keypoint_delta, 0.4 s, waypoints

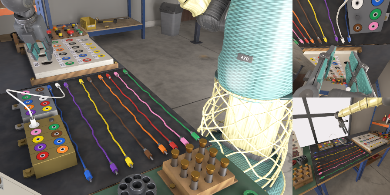R -370 333 881, -2 89 46, -100 0 -4, 35. Base. Camera 531, 0 51 86, 100 0 0

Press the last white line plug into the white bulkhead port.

R526582536439454567446454532 B500500500
